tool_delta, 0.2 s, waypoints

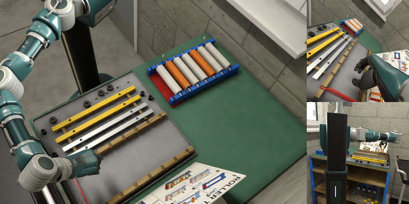R -166 878 273, 3 100 3, 83 -4 56, 22, tips 15 29 125, 23 65 126, 6 65 125, -10 40 66, -22 39 60. Base. Camera 1013, 5 86 51, 100 -5 0

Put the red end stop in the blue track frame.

R476442525504500499500t500500500m500500500l500500500 B500500500
